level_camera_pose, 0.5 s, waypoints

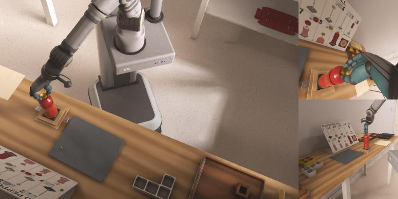R -322 1091 574, 0 100 0, -91 0 -41, 17, tips 11 25 104, 20 54 105, 5 56 105. Base. Camera 1265, 7 88 46, 100 -8 0
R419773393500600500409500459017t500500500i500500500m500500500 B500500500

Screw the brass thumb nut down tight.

R419773393499600500401499486002t505516495i498492498m500492497
